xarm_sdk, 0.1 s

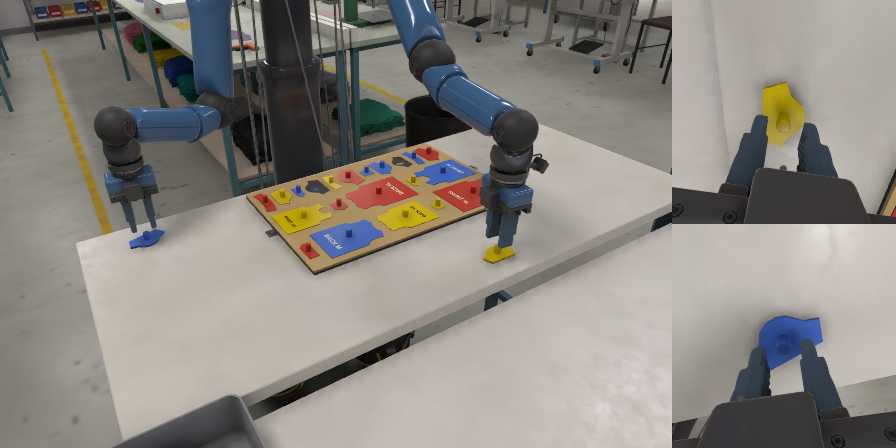R 343 -457 49, 0 0 -100, 10 -99 0, 30. L 665 223 46, 0 0 -100, -100 -6 0, 30. Base. Camera 1391 -328 630, -81 24 -53, 31 95 -4
right.set_servo_cartesian([343.0, -456.9, 48.6, -180.0, 0.0, 6.0])
right.set_gripper_position(268)
left.set_servo_cartesian([664.8, 222.8, 46.3, 180.0, -0.2, -86.5])
left.set_gripper_position(268)
base.move(0.0, 0.0, 0.0)

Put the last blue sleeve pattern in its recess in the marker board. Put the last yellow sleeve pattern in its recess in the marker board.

right.set_servo_cartesian([343.2, -457.0, 42.3, -180.0, -0.1, 6.0])
left.set_servo_cartesian([665.0, 222.8, 40.0, 180.0, -0.2, -86.5])
base.move(0.0, 0.1, 0.0)
